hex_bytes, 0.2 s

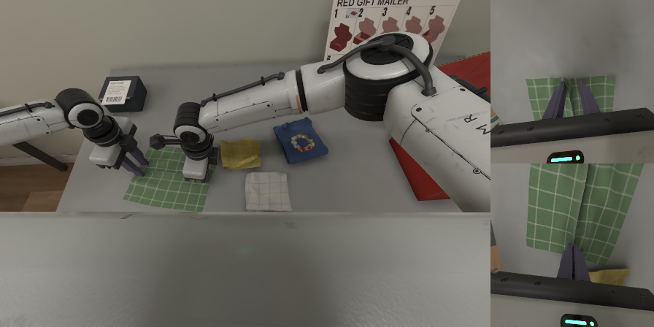R -123 551 246, -9 100 1, 9 0 100, 2. L -325 551 278, 0 100 0, 10 0 100, 29. Base. Head 0 62. Camera 565, 0 88 47, 100 0 0

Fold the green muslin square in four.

800800800800800800FF27FD80281F800800800C69800800800800800
